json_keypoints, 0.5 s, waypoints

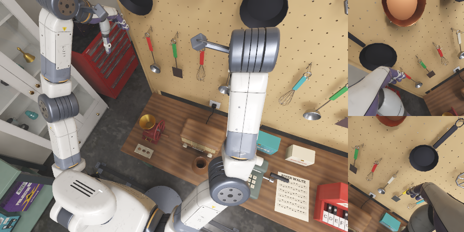R 553 -259 962, 0 0 -100, 100 0 0, 96, tips 15 -12 123, 21 106 124, 4 106 125, -13 107 122, -28 104 102. L 570 163 966, 0 0 -100, -100 0 0, 96, tips 15 12 123, 21 -106 124, 4 -106 125, -13 -107 122, -28 -104 102. Camera 196 -269 1392, 36 26 -90, 41 -91 -10
{"right": {"points": [552.9, -258.8, 1082.0, 495.0, -258.8, 961.9, 611.0, -258.9, 962.0], "thumb": [14.9, -11.9, 123.1], "index": [21.1, 105.6, 124.2], "middle": [3.9, 106.2, 125.3], "ring": [-12.6, 106.7, 121.6], "little": [-28.1, 104.4, 102.2]}, "left": {"points": [569.8, 162.9, 1086.2, 511.8, 162.8, 966.2, 627.8, 162.9, 966.2], "thumb": [15.0, 12.0, 123.1], "index": [21.1, -105.6, 124.2], "middle": [4.0, -106.2, 125.3], "ring": [-12.6, -106.9, 121.5], "little": [-28.2, -104.4, 102.2]}}

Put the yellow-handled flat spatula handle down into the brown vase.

{"right": {"points": [563.9, -273.8, 1050.4, 527.8, -267.3, 929.2, 609.0, -270.4, 932.1], "thumb": [15.2, 9.9, 124.5], "index": [21.0, 82.6, 125.7], "middle": [4.0, 83.5, 125.3], "ring": [-12.5, 83.7, 121.7], "little": [-27.2, 86.8, 109.3]}, "left": {"points": [569.8, 163.5, 1086.5, 511.8, 163.4, 966.5, 627.8, 163.5, 966.5]}}
